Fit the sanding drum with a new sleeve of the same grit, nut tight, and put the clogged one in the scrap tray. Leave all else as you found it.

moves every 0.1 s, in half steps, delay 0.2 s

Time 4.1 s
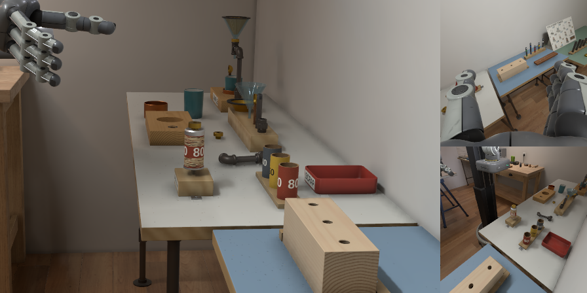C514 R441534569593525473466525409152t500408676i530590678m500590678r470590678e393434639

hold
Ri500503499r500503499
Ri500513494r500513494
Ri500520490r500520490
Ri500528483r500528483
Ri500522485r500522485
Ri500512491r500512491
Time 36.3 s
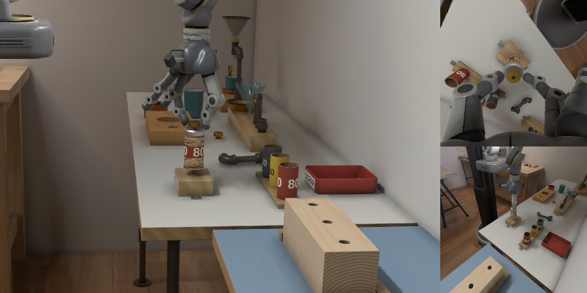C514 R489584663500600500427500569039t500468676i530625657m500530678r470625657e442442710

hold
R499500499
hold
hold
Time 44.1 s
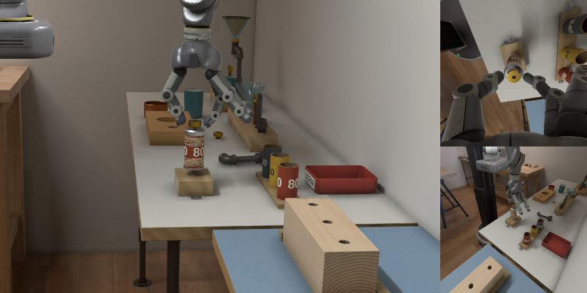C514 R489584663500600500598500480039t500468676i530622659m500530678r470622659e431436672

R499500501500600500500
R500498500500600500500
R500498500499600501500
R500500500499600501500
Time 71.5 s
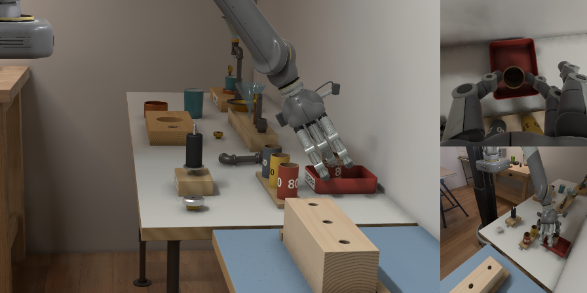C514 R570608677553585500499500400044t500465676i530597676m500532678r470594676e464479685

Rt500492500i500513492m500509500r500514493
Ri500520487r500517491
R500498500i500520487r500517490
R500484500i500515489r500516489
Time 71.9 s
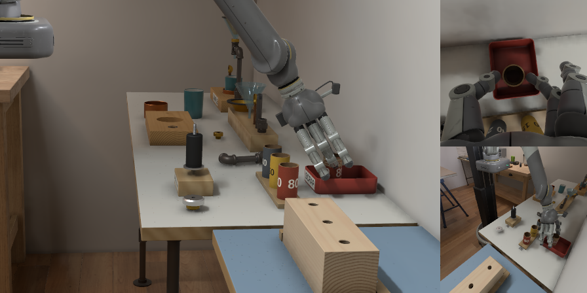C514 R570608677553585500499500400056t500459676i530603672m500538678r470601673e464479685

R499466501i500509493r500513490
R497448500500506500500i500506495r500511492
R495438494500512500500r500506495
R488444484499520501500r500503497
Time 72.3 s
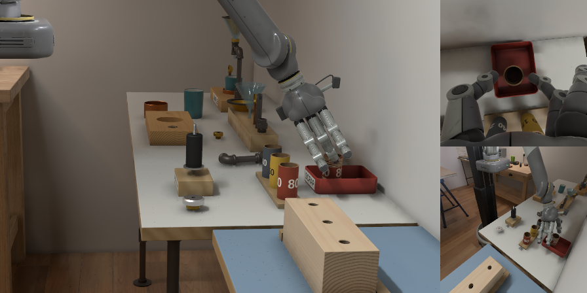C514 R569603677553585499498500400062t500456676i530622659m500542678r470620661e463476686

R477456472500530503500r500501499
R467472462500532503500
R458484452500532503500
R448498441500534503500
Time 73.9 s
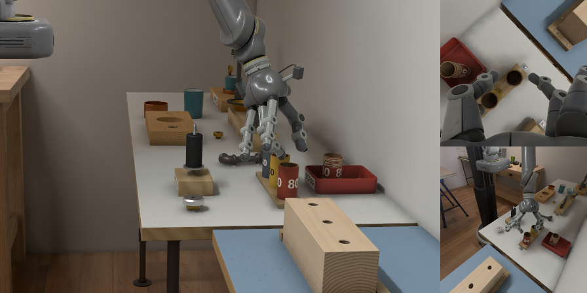C514 R542595645540587470440500420063t500456676i530625657m500542678r470625657e458462702

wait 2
R497514500
R496532498
R496542498
R497544500
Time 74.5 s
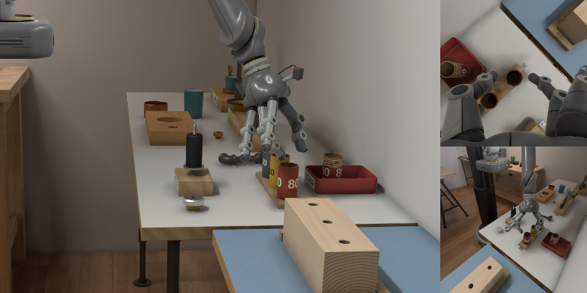C514 R542596645540587470440500420063t500456676i530625657m500542678r470625657e458463702

R497536500
R497524500
R500510500
hold
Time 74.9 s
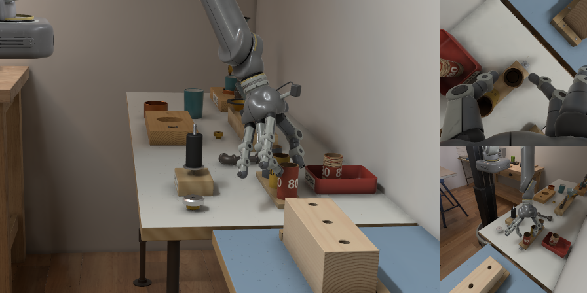C514 R541605645540587470440500420063t500456676i530625657m500542678r470625657e461468699

R500500500
hold
Rt500504500m500496500
Rt500512500m500488500
Rt500512500m500488500
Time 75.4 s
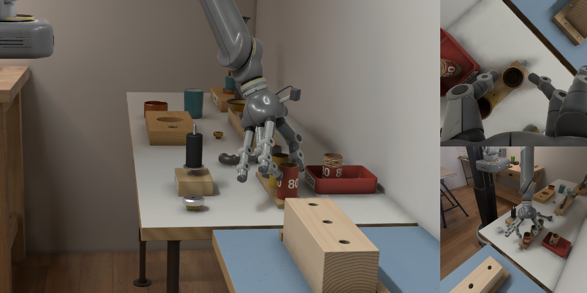C514 R541607644540587470440500420062t500456676i530625657m500542678r470625657e461469698

Rt500503499m500496499r500499501
Rt500506499i500496503m500492498r500493506
Rt500506499i500491507m500491498
Rr500492506
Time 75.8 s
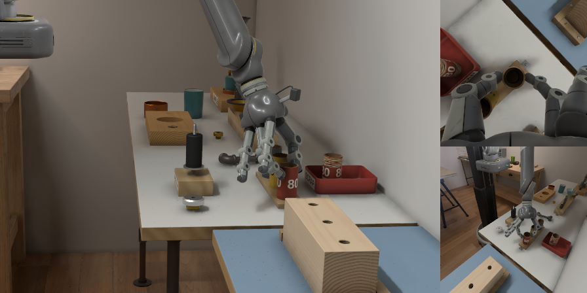C514 R541607644540587470440500420045t500465676i530624657m500533678r470624657e461469698

Rt500506499i500492506r500492506
Rt500506499i500492506m500492498r500492506
Ri500492505m500491498r500492505
Ri500492505r500492505
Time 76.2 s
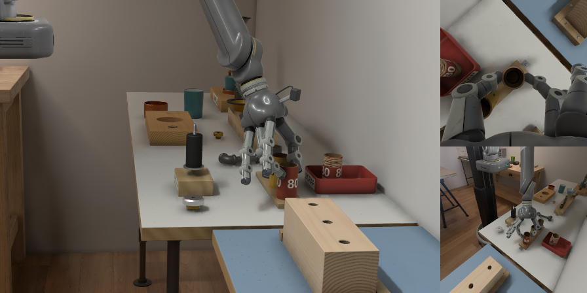C514 R541607644540587470440500420041t500466676i530615665m500531678r470614665e461469698

R500498500i500492505r500492505
R500484500i500492505r500492505
R500470500i500492505r500492505
R499458501
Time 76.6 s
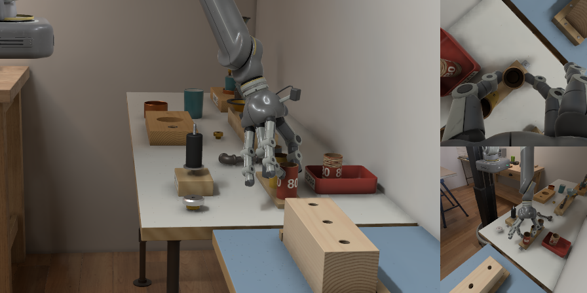C514 R541606644540587470440500420041t500466676i530605671m500531678r470605671e461469698

R496454501
R491442503
R480432508
R457430515
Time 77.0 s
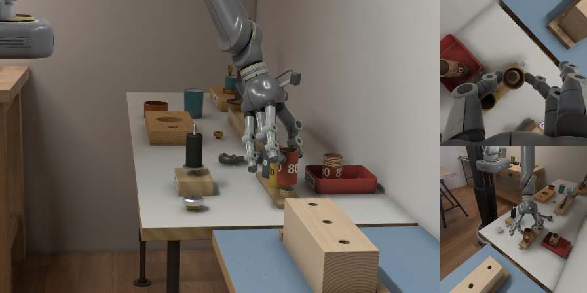C514 R540597645540586470440500420041t500466676i530598675m500531678r470598675e458463700

R437434523
R427440527
R423446528
R420450528
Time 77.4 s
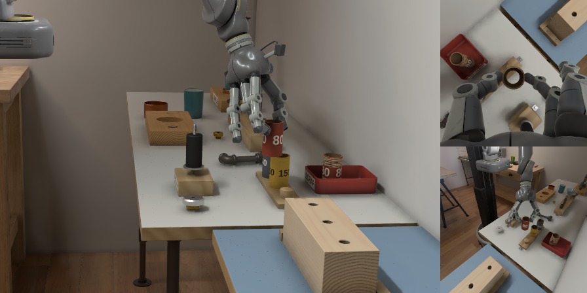C514 R530581649541586470440501420041t500466676i530598675m500531678r470598675e449449704

R420452528
R420452528500498503500
R420454528
R417460531
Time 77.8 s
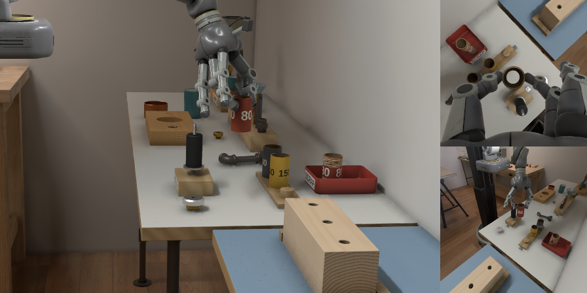C514 R512570655541586470440501420041t500466676i530598675m500531678r470598675e434434708

R418470529
R430494524
R446520518
R470532509
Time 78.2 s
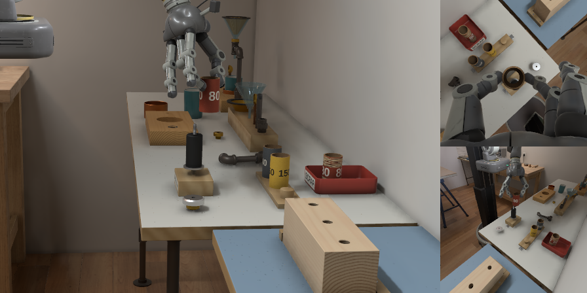C514 R494562661541586471441501419041t500466676i530598675m500531678r470598675e416424713

R491530503500500500500
R499516501
hold
R499500501
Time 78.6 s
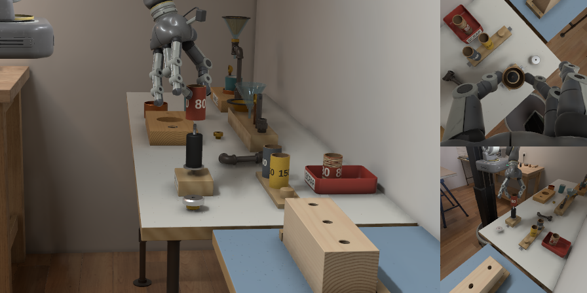C514 R488568663541586470441500420041t500466676i530598675m500531678r470598675e415423709

hold
hold
hold
hold
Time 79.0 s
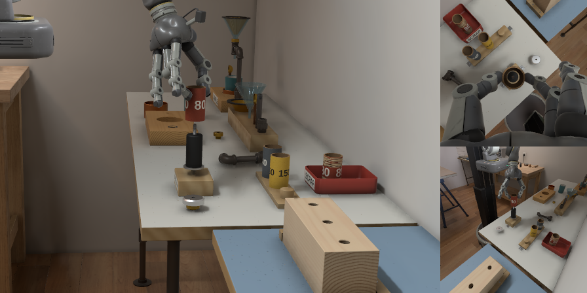C514 R488568663541587470441500419041t500466676i530598675m500531678r470598675e416423709

R500502500
R501506499
R501510499
R500512500e511506500
R500510500e510506502
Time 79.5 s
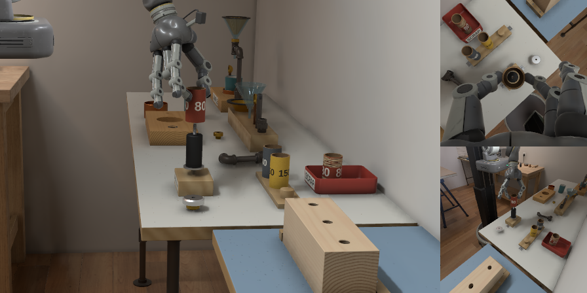C514 R488569663541587470441500419041t500466676i530598675m500531678r470598675e417423708

R500510500
R500510500
R500510500
R500510500
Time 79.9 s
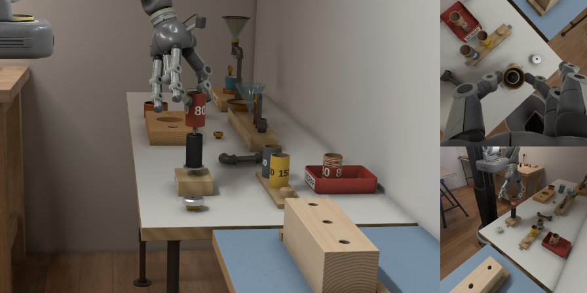C514 R488571663541586470441500419041t500466676i530598675m500531678r470598675e419425708

R500510500
R500510500
R500510500
R500510500
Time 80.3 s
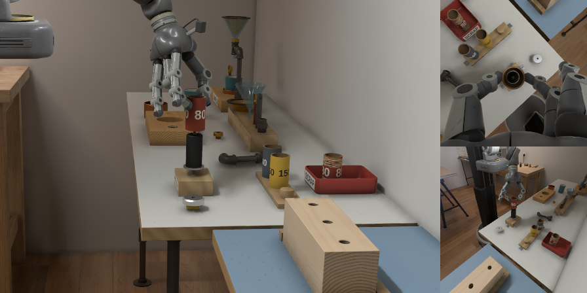C514 R488574663540587470441500419041t500466676i530598675m500531678r470598675e421426707

R500510500
R500510500
R499510501
R499510499
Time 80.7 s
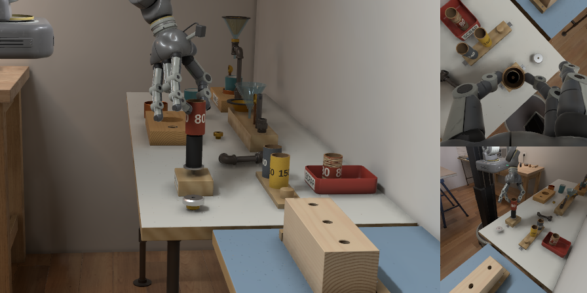C514 R488576663541587470441500419041t500466676i530598675m500531678r470598675e423427705

R500510500
R501508501
R500504500
hold
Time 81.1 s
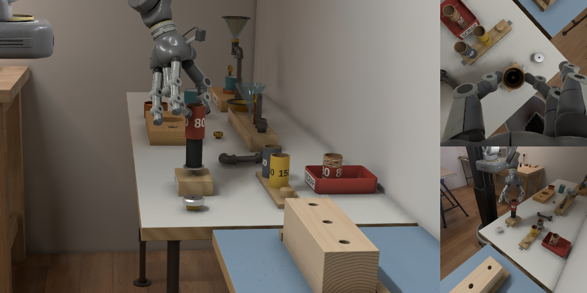C514 R488578663541587470441500419041t500466676i530598675m500531678r470598675e425428704

hold
R500516500
R500532500
R500544500
R499548499
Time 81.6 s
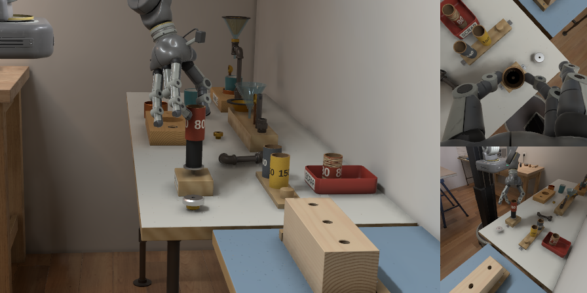C514 R488580663540587470441500419041t500466676i530598675m500531678r470598675e427429704

R499546499
R500540500
R500530500
R500520500
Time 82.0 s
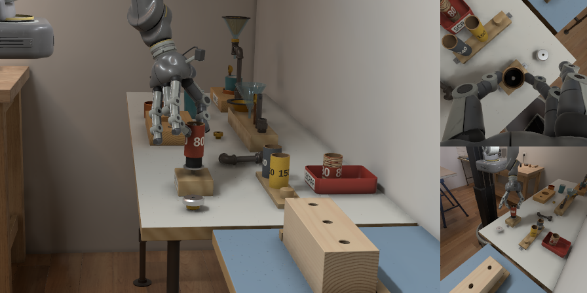C514 R488590663540587470441500419041t500466676i530598675m500531678r470598675e436436700

hold
R500502500
hold
hold
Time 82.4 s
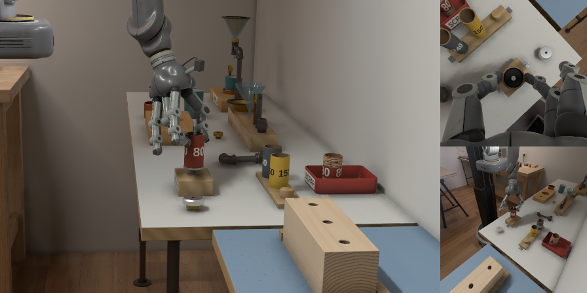C514 R488595663540587470441500419041t500466676i530598675m500531678r470598675e440440698

Rt500503499m500496499
R500498500t500501500m500499500
Rt500498500m500502500
Rt500497500m500503500
Rt500496500m500504500
Rt500492500i500508496m500508500r500508496
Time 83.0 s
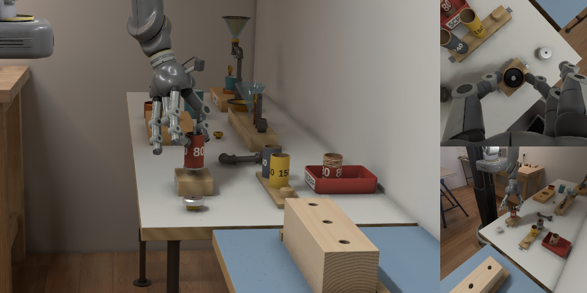C514 R488595663541587470441500419044t500465676i530598675m500532678r470598675e440439698

Ri500515491r500515491
Ri500514491m500506500r500514491
R500496500t500497500i500511492r500511492
R500482500i500511491r500511491
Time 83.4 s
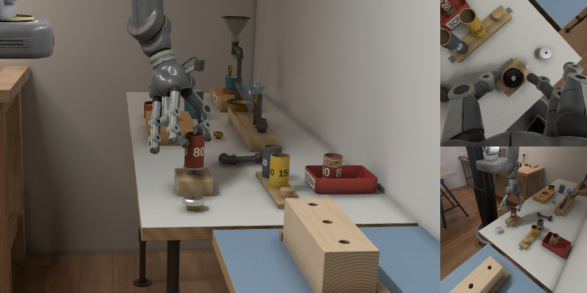C514 R488595663541587470441500419058t500459676i530608670m500539678r470608670e440439698

R500466500i500511491r500511491
R499446496503500503500i500509493r500509493
R501434486505502509500
R503446456512504516500
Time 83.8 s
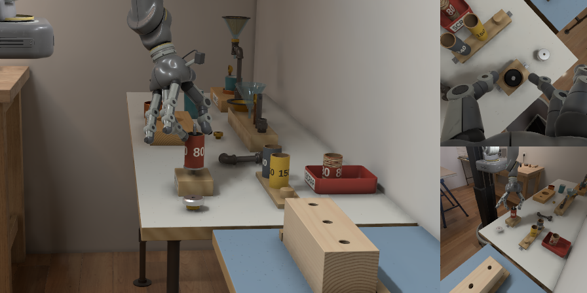C514 R488589663540587471441500419061t500457676i530621660m500541678r470621660e437436699

R508466427518504522500
R508494405516504523500
R507518401516504520500
R505538411518504522500
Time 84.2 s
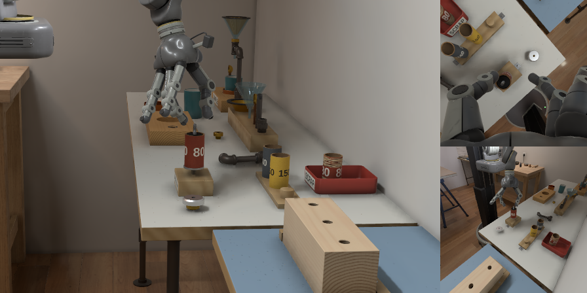C514 R489579651528593478439500421062t500457676i530625657m500541678r470625657e427429695

R506552418518506522500
R505568432518506519500
R503576451516504518500
R501572469512502513500
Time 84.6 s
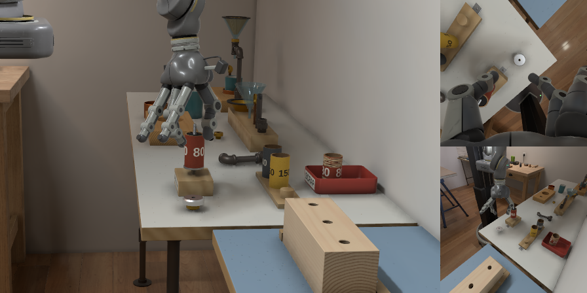C514 R490589632511599490436500423062t500457676i530625657m500541678r470625657e437439679

R502564485508502509500
R502548493505502506500
R500532497
R500514500500500500500
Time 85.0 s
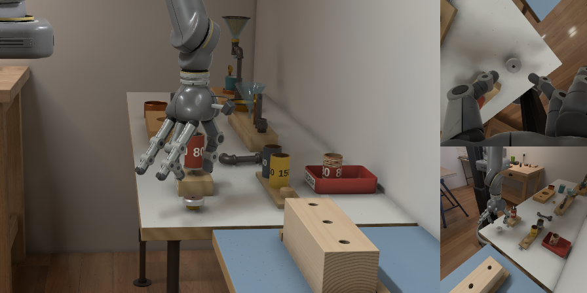C514 R490605627501600500434500425062t500457676i530625657m500541678r470625657e447454668

hold
hold
R500500500
hold
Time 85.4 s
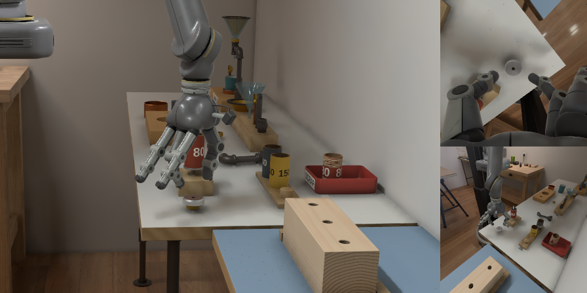C514 R490608626500600500434500425062t500457676i530625657m500541678r470625657e449458666

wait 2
R500514500
R501528499
R501538499
R500540500
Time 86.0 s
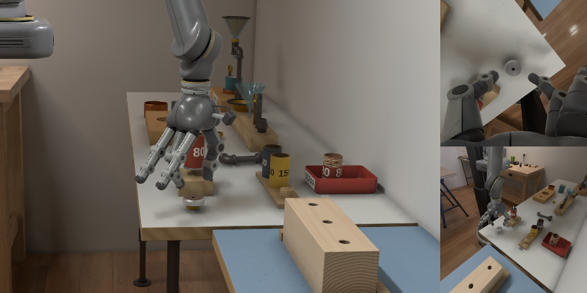C514 R490609626500600500434500425062t500457676i530625657m500541678r470625657e450459666

R500532500
R500522500
R500512500
hold
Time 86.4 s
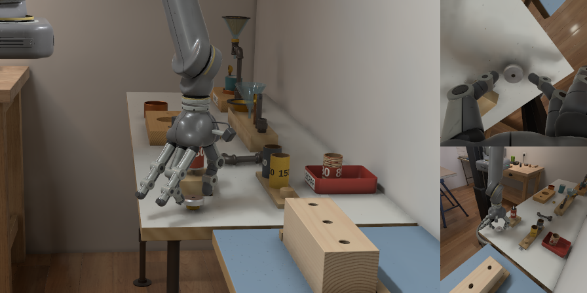C514 R490617626500600500434500425062t500457676i530625657m500541678r470625657e453465664

R500498500
hold
hold
hold
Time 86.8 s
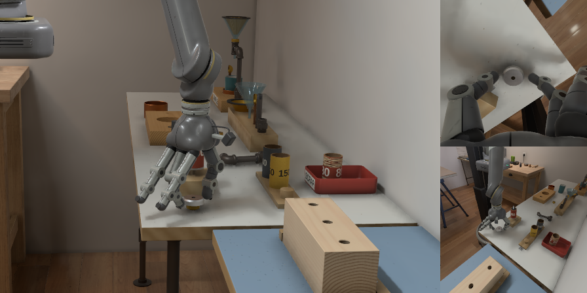C514 R490619626500600500434500425062t500457676i530625657m500541678r470625657e453466663

Rt500508500m500492500
Rt500501500m500498500
Rt500505499i500498501m500494499r500498501
Rt500505500i500500499m500495500r500500499
Ri500501499r500501499
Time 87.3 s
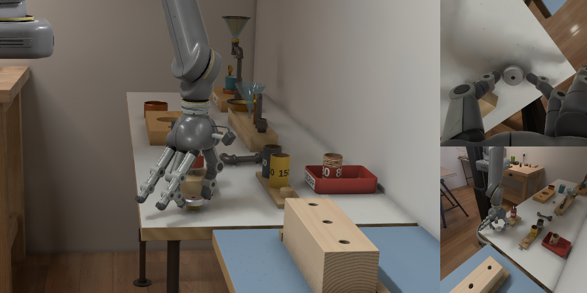C514 R490619626500600500434500425055t500460676i530624657m500538678r470624657e453466663

Rt500504500m500496500
Rt500505500m500496500
Rt500503499i500499501m500496499r500499501
Rt500505499i500495505m500492498r500495505
Rt500507498i500493506m500488497r500493506
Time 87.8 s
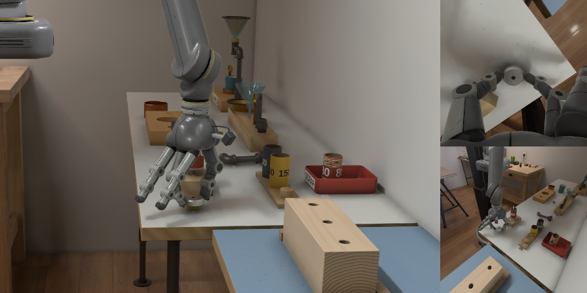C514 R490619626500600500434500425044t500465676i530625657m500532678r470625657e453466663

Ri500493506r500493506
Rt500508498i500492506r500492506
Ri500492506r500492506
Ri500492506r500492506
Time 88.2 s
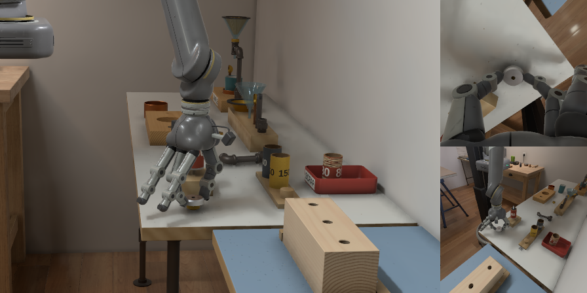C514 R490619626500600500434500425041t500466675i530619662m500530677r470619662e453466663

Ri500492505r500492505
R500490500i500492505r500492505
R500476500
R500456503500498500500i500493504r500493504
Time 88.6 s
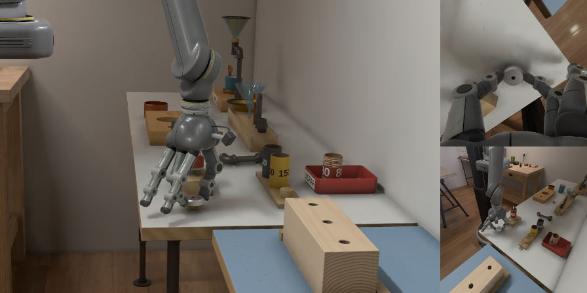C514 R490619626500600500434500425041t500466675i530610669m500531677r470610669e453466663

R498438507
R497424514500496500500
R498416524501494501500i500497502r500497501
R500416538501492501500
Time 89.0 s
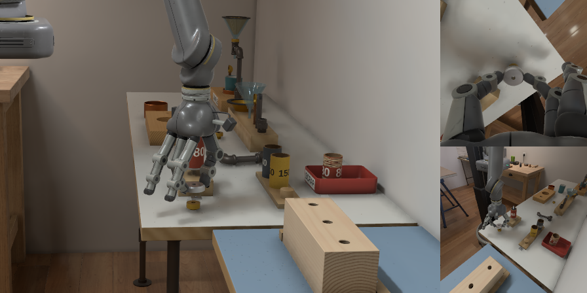C514 R490609627501600500435501424041t500466675i530602673m500531677r470602674e450459666

R498422551499490501500r500497501
R498430562500490503500i500500499r500496502
R497438571501492501500
R497446576501494501500
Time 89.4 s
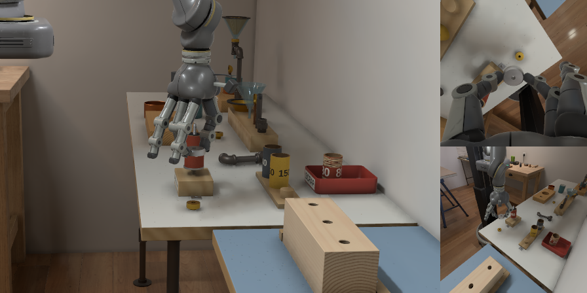C514 R490591635501600500439500420041t500466675i530599675m500531677r470598675e442445676

R498454581501494501500i500496501
R499468578500492500500
R497488568500492500500e483482526
R498506545501494501500e498496513
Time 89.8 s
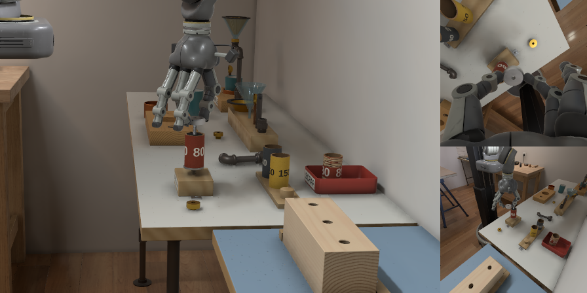C514 R489579652501600500444501417041t500466675i530598675m500531677r470595677e435435688

R499520520e510508502
R500520506501498501500
R500510500
R500502500
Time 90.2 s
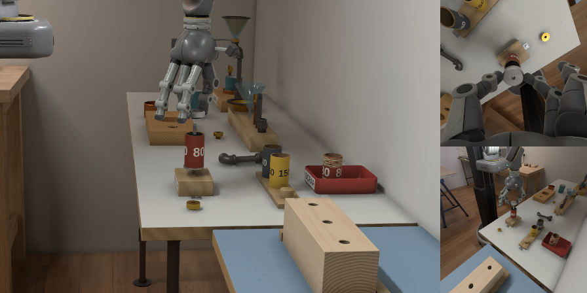C514 R489579662500600500448500415041t500466675i530595676m500531677r470595677e433433692

hold
hold
hold
R499502499
R499506499
